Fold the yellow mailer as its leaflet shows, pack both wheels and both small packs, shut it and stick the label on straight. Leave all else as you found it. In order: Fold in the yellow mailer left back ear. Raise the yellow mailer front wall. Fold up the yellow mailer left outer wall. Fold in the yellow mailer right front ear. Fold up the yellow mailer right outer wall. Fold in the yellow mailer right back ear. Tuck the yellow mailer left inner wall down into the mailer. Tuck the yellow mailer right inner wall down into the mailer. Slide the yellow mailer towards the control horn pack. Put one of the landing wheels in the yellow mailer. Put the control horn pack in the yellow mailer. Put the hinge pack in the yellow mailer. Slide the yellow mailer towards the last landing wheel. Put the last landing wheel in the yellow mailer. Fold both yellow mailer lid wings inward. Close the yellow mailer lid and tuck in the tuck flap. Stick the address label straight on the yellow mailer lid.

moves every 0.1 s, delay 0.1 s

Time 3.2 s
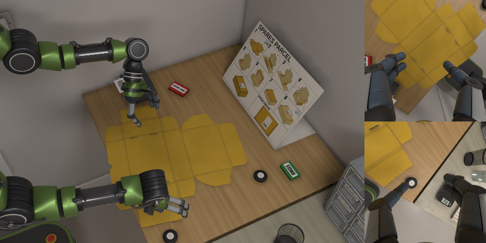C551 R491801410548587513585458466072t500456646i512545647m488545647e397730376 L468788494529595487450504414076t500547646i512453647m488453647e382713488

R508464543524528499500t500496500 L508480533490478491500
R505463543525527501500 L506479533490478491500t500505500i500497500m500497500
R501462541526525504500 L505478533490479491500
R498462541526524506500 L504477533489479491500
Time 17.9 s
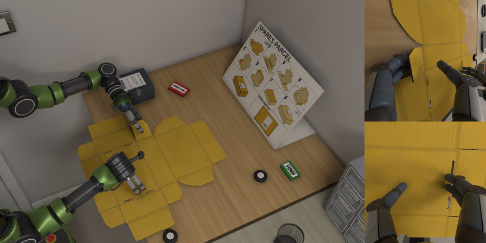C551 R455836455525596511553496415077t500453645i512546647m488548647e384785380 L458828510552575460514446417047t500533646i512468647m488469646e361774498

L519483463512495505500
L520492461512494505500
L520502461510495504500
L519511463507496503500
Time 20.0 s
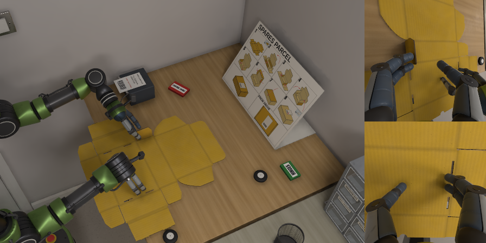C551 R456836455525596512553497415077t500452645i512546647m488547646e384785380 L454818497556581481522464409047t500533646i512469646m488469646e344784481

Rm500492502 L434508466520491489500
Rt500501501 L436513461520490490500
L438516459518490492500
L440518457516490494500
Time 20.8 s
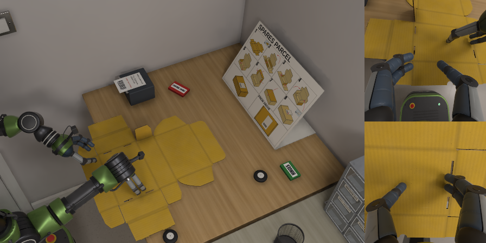C551 R456836455525596512553496415077t500452646i512546647m488547647e384785380 L414824474568570522536493407047t500533646i512469646m488468646e286778462

L465527466505496500500
L478536474503497499500
L491546483502499498500
R501501503 L503501506499499500500 B500500500
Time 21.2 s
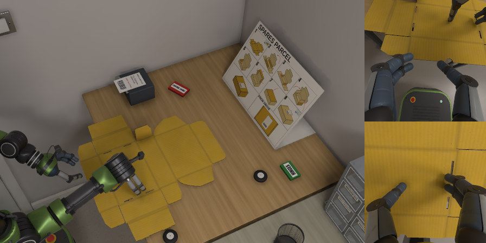C551 R456836455526596512553497415077t500451646i512546647m488545646e384785380 L403831464565569530542500409047t500533646i512469646m488468646e277773477

Rt500504500
Rt500503500 B500500501
R500502502m500495501 L501499502500499499500
hold
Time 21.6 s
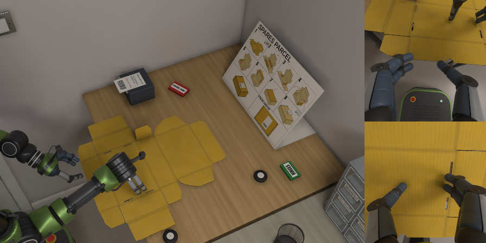C551 R456836455525596511553496415074t500454646i512546647m488543647e385785380 L403832465565570530542499409047t500533646i512469646m488468646e277773477

Rm500497501 L497501503500501500500
Rt500499500m500498500 L487507506501507500500
Rt500498500 L479512509501512499500
Rm500499500 L480521506501512498500
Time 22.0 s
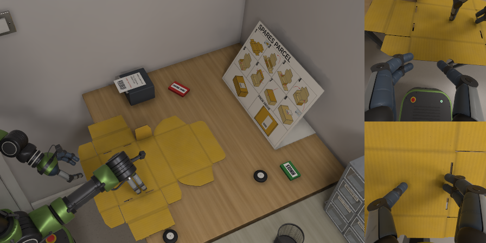C551 R456836455525596511553496415073t500455646i512546647m488544648e385785380 L403832466566570529541500409047t500533646i512469646m488468646e276772476

Rm500499500 L488528502
Rt500498499m500499499 L499537499500503498500
Rm500500499 L507541499500499499500
L518537500500496499500
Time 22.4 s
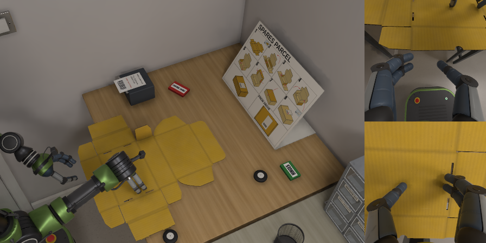C551 R456836456525596511553496415075t500453645i512546647m488544647e385785380 L398842467570568523532500405047t500533646i512469646m488468646e275772468

Rm500501500 L527529501501495499500
Rt500500501 L534521502501495499500
Rm500501500 L534516502501496499500
L525510502
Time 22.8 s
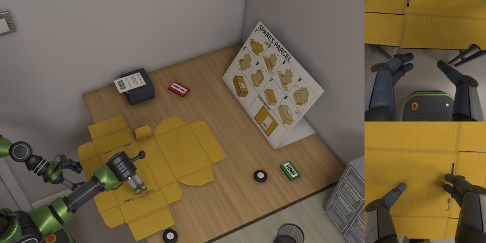C551 R456836456525596511553496415076t500452645i512546647m488544646e385785380 L405850467569567526536500407047t500533646i512469646m488468646e282776470

Rm500502500 L514505501
hold
hold
hold
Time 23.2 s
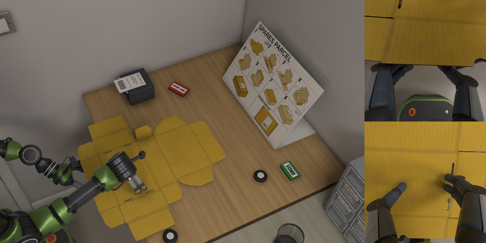C551 R456836456525596512553497415076t500453646i512546647m488545646e384785380 L412853468569567528538500407047t500533646i512469646m488468646e288779471

Rm500503501
hold
L499500500
Rm500503500 L498500500
hold
Rt500500499
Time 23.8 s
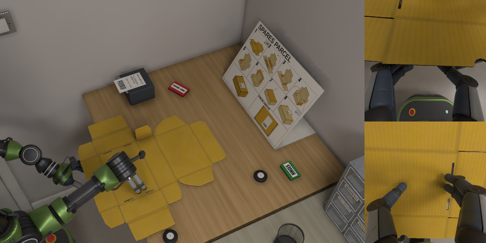C551 R456836456525596512553497415076t500453646i512546647m488545647e385785380 L411853468569567528538500407047t500533646i512469646m488468646e288779471

hold
Rm500502500
hold
L499498499
L495486498
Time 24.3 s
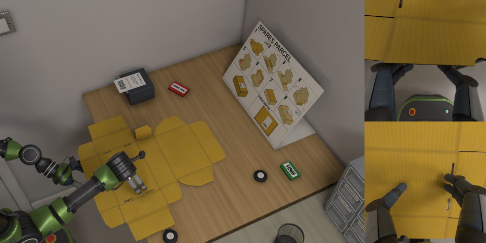C551 R456836456525596511553496415076t500453645i512546647m488546646e385785380 L411853468569567528538500407047t500533646i512469646m488468646e288779470

Rt500500501 L492472497
L492459499500498500500
L496454502499494500500
L503453507498488502500
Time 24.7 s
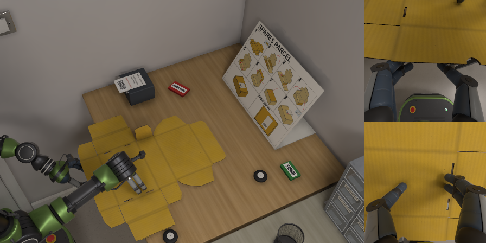C551 R456836456525596512553496415076t500453645i512546647m488547647e385785380 L409847468569567528538500408047t500533646i512468646m488468646e284777471

Rt500499500 L512455509496483504500
L523460507493480506500
L531465503491481507500
L538474502489487508500
